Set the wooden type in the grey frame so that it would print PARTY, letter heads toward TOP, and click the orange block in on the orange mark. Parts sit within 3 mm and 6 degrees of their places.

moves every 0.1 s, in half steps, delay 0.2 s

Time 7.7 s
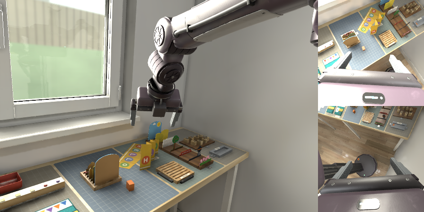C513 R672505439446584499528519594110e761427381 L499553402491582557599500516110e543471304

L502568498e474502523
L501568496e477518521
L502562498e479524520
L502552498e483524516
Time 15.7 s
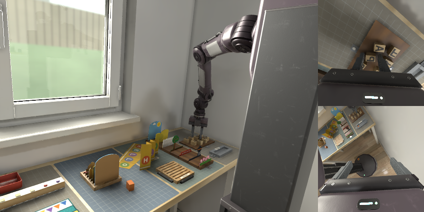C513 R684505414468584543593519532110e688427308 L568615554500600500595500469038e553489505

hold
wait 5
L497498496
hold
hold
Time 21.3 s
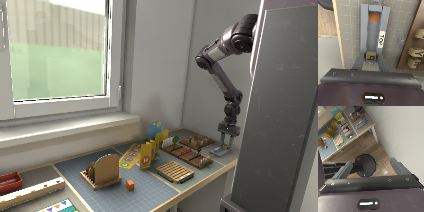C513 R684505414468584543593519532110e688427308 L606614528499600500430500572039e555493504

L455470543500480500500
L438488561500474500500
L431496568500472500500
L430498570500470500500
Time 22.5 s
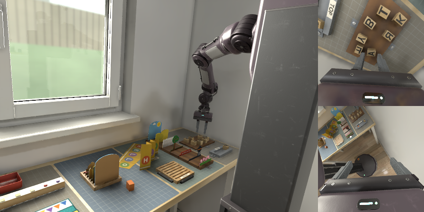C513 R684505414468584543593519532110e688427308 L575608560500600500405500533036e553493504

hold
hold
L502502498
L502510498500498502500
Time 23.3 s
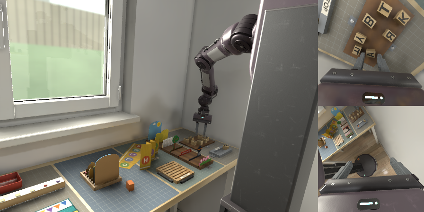C513 R684505414468584543593519532110e688427308 L575613560499600500405499532036e557496504

hold
hold
L500496498500500500480
hold
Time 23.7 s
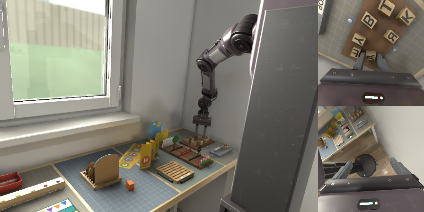C513 R684505414468584543593519532110e688427308 L575615560499600500405499532036e558498503

L501498496
hold
hold
hold
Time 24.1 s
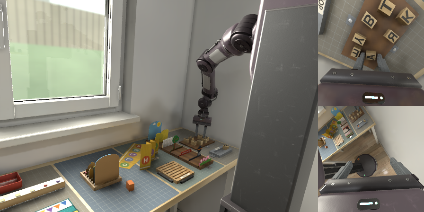C513 R684505414468584543593519532110e688427308 L575615560499600500405499532028e559498503

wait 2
L500486498
L499472496
L499458496500502500500
L501454496500508498500
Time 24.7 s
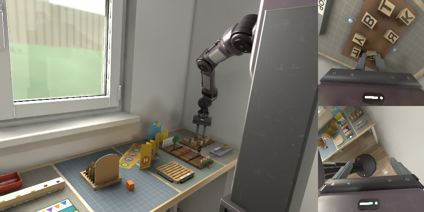C513 R684505414468584543593519532110e688427308 L575614560499600500405499532027e556496504

L508468486500530500500
L516486477500556500500
L521496470500578500500
L524498467500592500500
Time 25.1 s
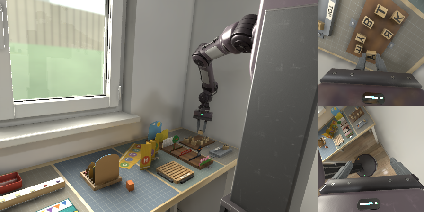C513 R684505414468584543593519532110e688427308 L576606558500600500412500548027e551491504

L524498465500596500500e498484502
L524496463500596500500e501484506
L524498463500596500500
L524498463500596500500
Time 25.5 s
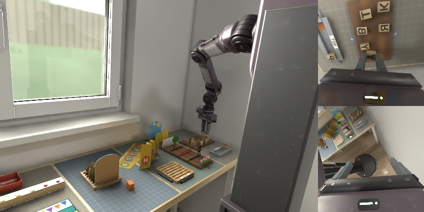C513 R684505414468584543593519532110e688427308 L581606552500600500463500593027e550487504

L524498465498596500500
L524498465500596500500
L526498465500598500500
L524498465500598500500
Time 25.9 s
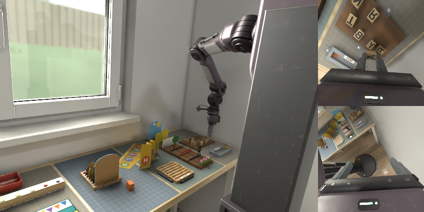C513 R684505414468584543593519532110e688427308 L587606544499600500535500594027e549485504

L526498465500596500500e509494504
L524498465500596500500e513488506
L524496465500596500500e513492506
L524498465500596500500
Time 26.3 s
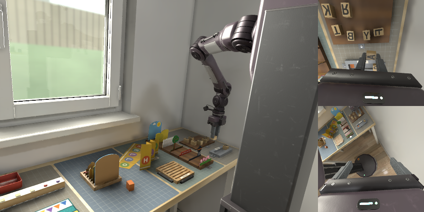C513 R684505414468584543593519532110e688427308 L592606537499600500590500545027e550484505

L524500463498598500500
L524500465498596500500
L522504467500590498500
L521510470500578498500
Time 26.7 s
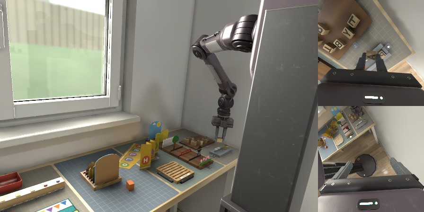C513 R684505414468584543593519532110e688427308 L598606529499600500596501472027e552483505

L513512481500552500500
L504508491500524500500
L501504496500508500500
hold
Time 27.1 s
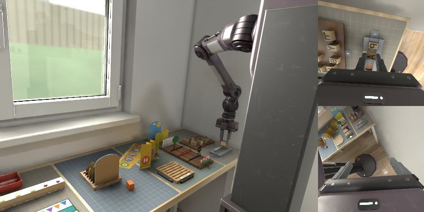C513 R684505414468584543593519532110e688427308 L601609524499600500571500430027e555484506

hold
hold
L499506496
L501514496
L502518498
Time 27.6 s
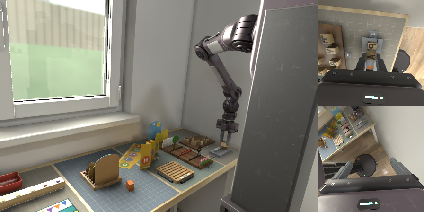C513 R684505414468584543593519532110e688427308 L601610524500600500570500429027e555484506

L502518500
L500516500
L500512498
L500510500
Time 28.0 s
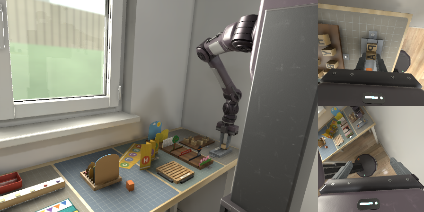C513 R684505414468584543593519532110e688427308 L602614524499600500570500429027e558486506

L502508500
L500504500
hold
hold
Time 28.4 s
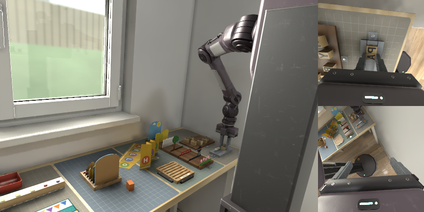C513 R684505414468584543593519532110e688427308 L602616524499600500570500429027e559488506

L500498500502500500512
hold
hold
L500498500500500500500
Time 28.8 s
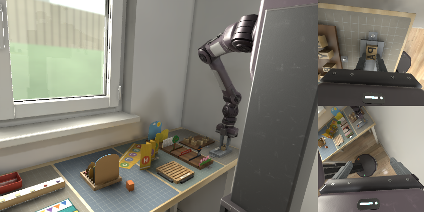C513 R684505414468584543593519532110e688427308 L602616524500600500570500429027e559488506

hold
hold
L499492496
L499480496e498486502
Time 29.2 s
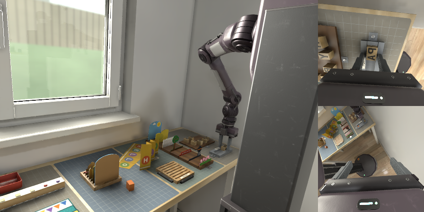C513 R684505414468584543593519532110e688427308 L602616525500600500570500429039e559488506

L494466499
L485454507
L465460519500502500500
L437480534
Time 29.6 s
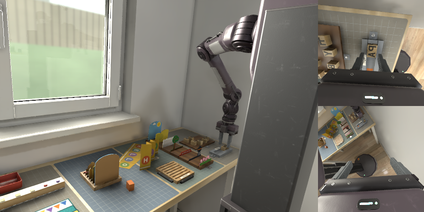C513 R684505414468584543593519532110e688427308 L601610525500600500570500429039e555483506

L415494545500502500500
L406498550500502500500
L404498553500504500500
L406498552
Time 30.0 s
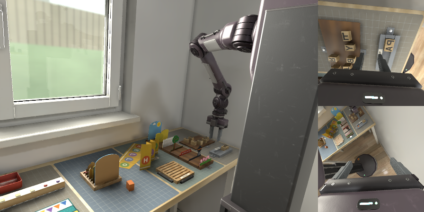C513 R684505414468584543593519532110e688427308 L584607535500600500569500427039e546481503

L410500550500502500500
L415502547500502500500
L433504535502502500500
L463504519
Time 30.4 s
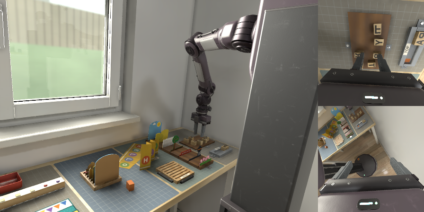C513 R684505414468584543593519532110e688427308 L564608547500600499567500426039e542481502

L487502505
L498498500
L500498498
hold
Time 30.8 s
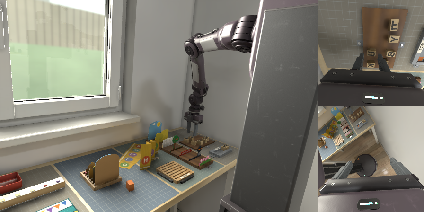C513 R684505414468584543593519532110e688427308 L559609550500600500567500426039e542482502

hold
L502502498500502500500
L504510497
L502520498
L502526498
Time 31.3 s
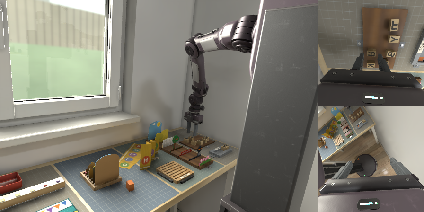C513 R684505414468584543593519532110e688427308 L559609550500600500566500425039e543483502

L502522498
L500512498
L499504496
hold
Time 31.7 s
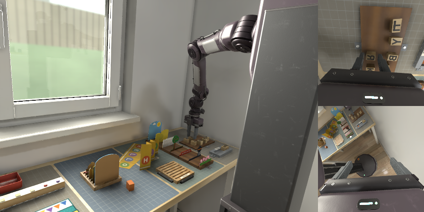C513 R684505414468584543593519532110e688427308 L560615550500600500566500425039e547486503

hold
L500498498500502500477
hold
hold
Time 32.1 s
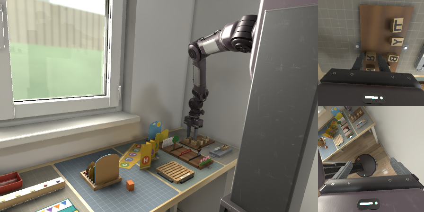C513 R684505414468584543593519532110e688427308 L560615550500600500566500425039e547486503

hold
hold
hold
hold
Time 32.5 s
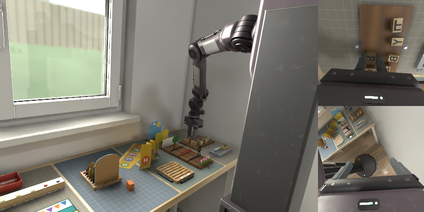C513 R684505414468584543593519532110e688427308 L560615550500600500565500424027e547486503

hold
L500486498
L500472498
L499460496500498500500
L503454493500492500500
L512468488500470500500
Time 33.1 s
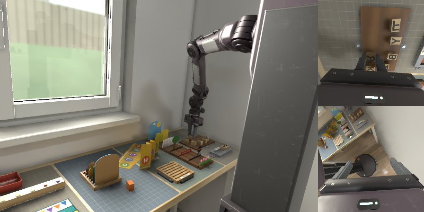C513 R684505414468584543593519532110e688427308 L559610550500600500566500425027e543483502

L523486479500444500500
L534496473500422500500
L539498470500410500500
L539498468500406500500
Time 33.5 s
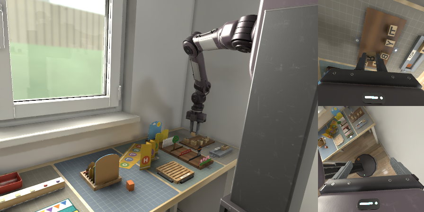C513 R684505414468584543593519532110e688427308 L564606546500600500590500456027e540481501

L538498466500404500500
L538498466500404500500
L539498468500404500500
L539498468500404500500
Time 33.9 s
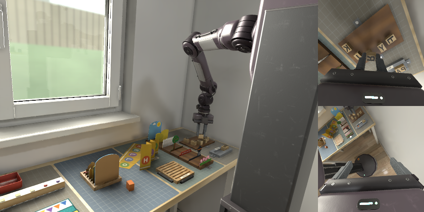C513 R684505414468584543593519532110e688427308 L573606539500600500596500527027e539481500

L541498468500404500500
L541498468500404500500
L539498468500404500500
L538498466500402500500
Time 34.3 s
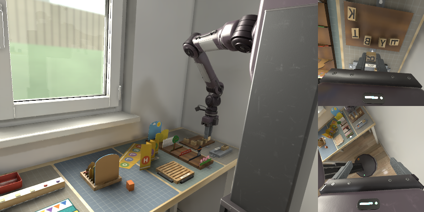C513 R684505414468584543593519532110e688427308 L582606533500600500553500584027e541482501

L538498466500402500500e520508508
L539498468500404500500e520506508
L541500470500406500500e522512508
L537506471500410500500e520512506
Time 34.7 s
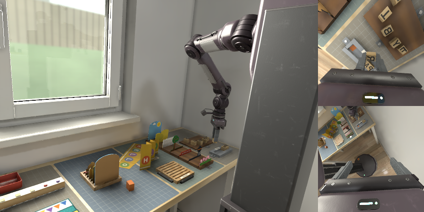C513 R684505414468584543593519532110e688427308 L591606526500600500482500598027e543484502

L532512474500422500500
L519512482500450500500
L508508490500476500500
L503502495500490498500
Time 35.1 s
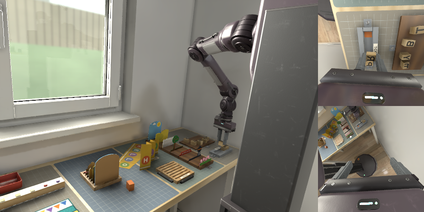C513 R684505414468584543593519532110e688427308 L597609521499600500433500574027e547487503

L499500496
hold
hold
L500506498
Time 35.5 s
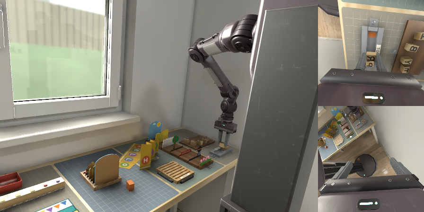C513 R684505414468584543593519532110e688427308 L598609521500600500430500571027e547487503

L502516500502500502500
L502518500
L502516498
L500514498
L500514498
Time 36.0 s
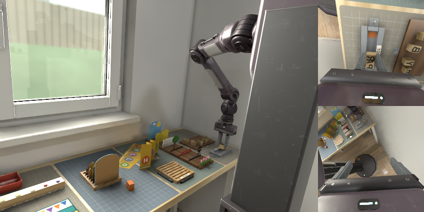C513 R684505414468584543593519532110e688427308 L598613521499600500430499571027e550489503

L502510500
L502508502
L502504502
hold
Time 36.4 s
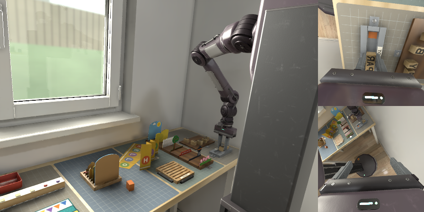C513 R684505414468584543593519532110e688427308 L599616521499600500430499571027e551491504

hold
L500498500500500500512
hold
hold
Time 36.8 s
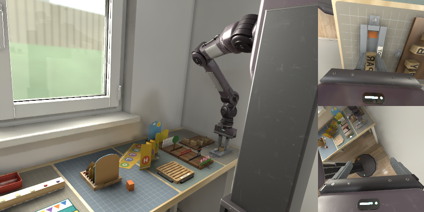C513 R684505414468584543593519532110e688427308 L599616521499600500430500571027e552491504

hold
hold
hold
L499494496
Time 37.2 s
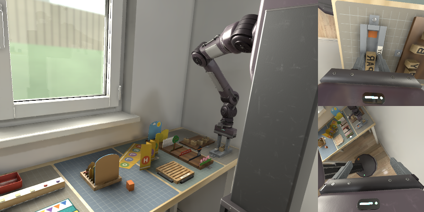C513 R684505414468584543593519532110e688427308 L599616521499600500430500571039e552491504

L499484496
L498470498
L492456500
L472458505500498500497
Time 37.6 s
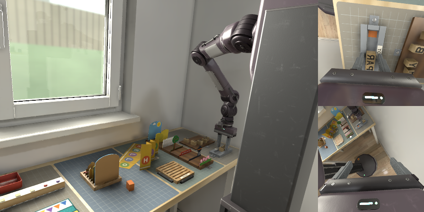C513 R684505414468584543593519532110e688427308 L599613521499600500430500571039e550489504

L448476516500496500500
L427490524500494500500
L416496528500494500500
L410498529500494500500
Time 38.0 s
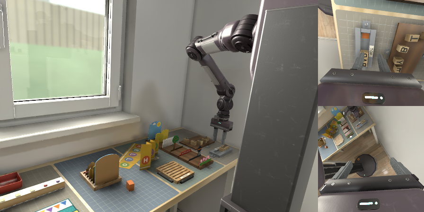C513 R684505414468584543593519532110e688427308 L588607525499600500428500569038e542484501

L408498530500494500500
L414500528502494500500
L423504525502494500500
L442506517500494500500
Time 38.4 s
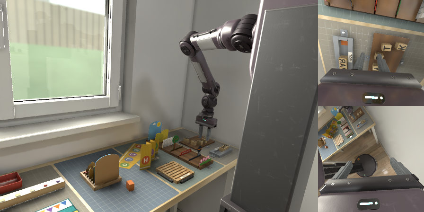C513 R684505414468584543593519532110e688427308 L569607532500600500425500566036e534480498

L469504508
L488500502
L498498498
hold
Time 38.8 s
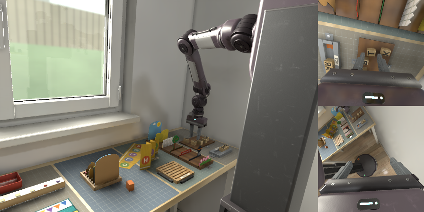C513 R684505414468584543593519532110e688427308 L560609535500600500423500564036e533480497

hold
hold
L500504498
L502510500
L502520500500502500500
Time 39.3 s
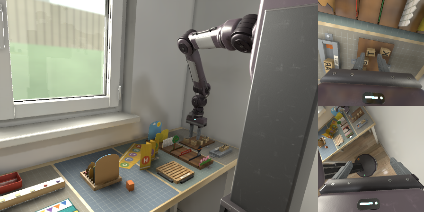C513 R684505414468584543593519532110e688427308 L561609535500600500423500564036e533480497

L502528498
L500522498
L499512496
L499504496
